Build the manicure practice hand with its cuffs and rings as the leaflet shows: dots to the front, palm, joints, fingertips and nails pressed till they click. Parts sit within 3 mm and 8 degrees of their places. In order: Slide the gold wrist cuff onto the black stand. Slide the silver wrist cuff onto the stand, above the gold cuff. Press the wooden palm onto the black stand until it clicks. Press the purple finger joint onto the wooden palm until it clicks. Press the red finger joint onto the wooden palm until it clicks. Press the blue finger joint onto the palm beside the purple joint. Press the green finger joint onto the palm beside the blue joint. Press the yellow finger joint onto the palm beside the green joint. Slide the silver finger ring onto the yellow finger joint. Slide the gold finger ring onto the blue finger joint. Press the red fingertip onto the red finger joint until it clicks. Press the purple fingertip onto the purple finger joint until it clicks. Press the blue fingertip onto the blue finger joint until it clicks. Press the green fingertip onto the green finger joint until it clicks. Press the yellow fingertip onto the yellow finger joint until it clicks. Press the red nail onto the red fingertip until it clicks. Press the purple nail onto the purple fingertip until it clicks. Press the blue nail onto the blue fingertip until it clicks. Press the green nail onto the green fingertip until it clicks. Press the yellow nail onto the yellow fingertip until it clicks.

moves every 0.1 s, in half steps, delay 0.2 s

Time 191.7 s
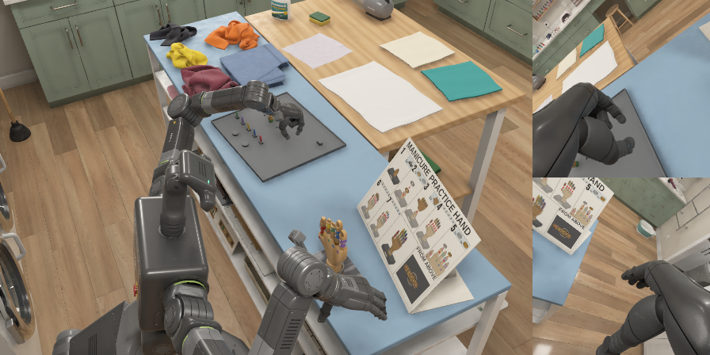C543 R530745406500600500597500524096t515488623i521606624m504606625r487607622l472604602e474755360 L506779601505600503413506452012t515472624i515434626m507456574r490459566l478461559e416765617

L472524605
L472522605
L472522605
L472522605502498499500
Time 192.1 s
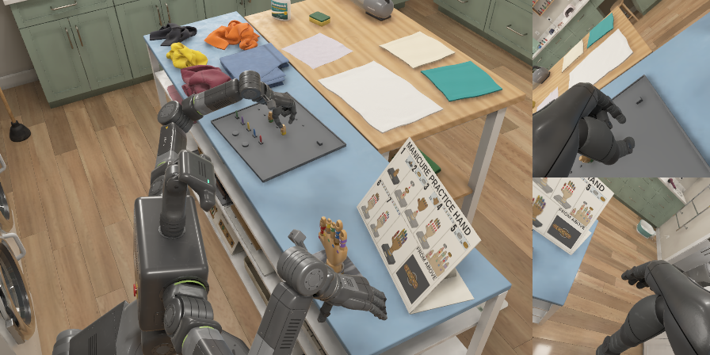C543 R530745406500600500597500524096t515488623i521606624m504606625r487607622l472604602e474755360 L500784624505600503413506451012t515472624i515434626m507456574r490459566l478461559e407773618

L473524606
L472524605
L472526605
L474528601502498499500
